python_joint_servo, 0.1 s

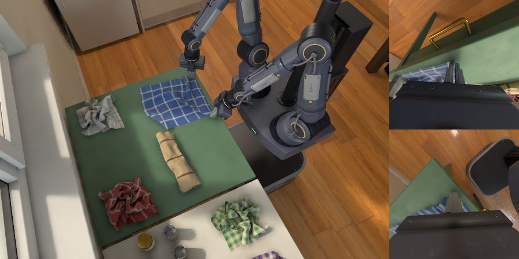R joints 1 6 -16 129 -26 41 -51, 305 -308 814, 0 1 -100, -80 60 0, 0. L joints -81 38 -36 130 12 6 2, 324 -63 823, 39 -27 -88, 57 82 0, 3. Torso joints 404. Base. Camera 651 490 1867, -19 -44 -88, -90 44 -3
right.servo_j([0.026, 0.106, -0.280, 2.259, -0.459, 0.723, -0.890])
right.gripper.move(0.000)
left.servo_j([-1.414, 0.658, -0.630, 2.267, 0.218, 0.107, 0.039])
left.gripper.move(0.003)
torso.move(0.404)
base.move(0.000, 0.000, 0.000)

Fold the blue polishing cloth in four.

right.servo_j([0.050, 0.115, -0.294, 2.245, -0.457, 0.718, -0.926])
left.servo_j([-1.415, 0.658, -0.633, 2.267, 0.217, 0.110, 0.038])
left.gripper.move(0.005)
